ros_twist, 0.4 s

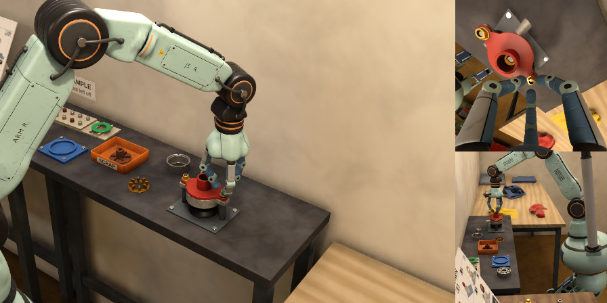R 477 -115 101, -1 2 -100, 50 -87 -2, 20, tips 0 -18 147, 16 9 147, -16 9 147. Base. Camera -273 -872 855, 60 60 -53, 73 -68 5

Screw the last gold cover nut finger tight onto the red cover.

twist: {linear: {x: 0.000, y: 0.001, z: 0.000}, angular: {x: 0.04, y: -0.06, z: 2.24}}
gripper: {position: 0.020}
thumb: {thumb_x: 0.000, thumb_y: 0.000, thumb_z: 0.000}
index: {index_x: 0.000, index_y: 0.000, index_z: 0.000}
middle: {middle_x: 0.000, middle_y: 0.000, middle_z: 0.000}
cmd_vel: {linear: {x: 0.000, y: 0.000}, angular: {z: 0.000}}
